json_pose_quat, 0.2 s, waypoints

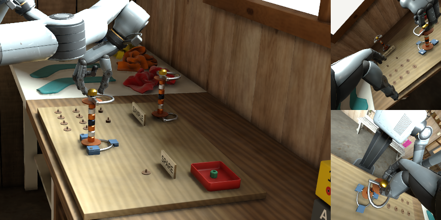R 520 50 193, -1 1 -100, -98 17 1, 28, tips 16 25 124, 26 70 125, 6 69 125, -13 40 66. L 441 301 240, -1 0 -100, -99 16 1, 96, tips 17 13 122, 29 -106 123, 6 -107 125, -18 -107 121. Base. Camera 116 -1359 630, 39 87 -32, 92 -39 7
{"right": {"position": [0.520, 0.050, 0.193], "rotation": [0.002, 0.642, -0.766, -0.006], "gripper": 0.028, "thumb": [0.016, 0.025, 0.124], "index": [0.026, 0.070, 0.125], "middle": [0.006, 0.069, 0.125], "ring": [-0.013, 0.040, 0.066]}, "left": {"position": [0.441, 0.301, 0.240], "rotation": [0.003, 0.648, -0.762, -0.003], "gripper": 0.096, "thumb": [0.017, 0.013, 0.122], "index": [0.029, -0.106, 0.123], "middle": [0.006, -0.107, 0.125], "ring": [-0.018, -0.107, 0.121]}, "base": [0.000, 0.000, 0.000]}

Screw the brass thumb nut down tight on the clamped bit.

{"right": {"position": [0.521, 0.049, 0.193], "rotation": [0.002, 0.644, -0.765, 0.000], "index": [0.025, 0.070, 0.125], "ring": [-0.013, 0.040, 0.067]}, "left": {"position": [0.441, 0.300, 0.240]}}
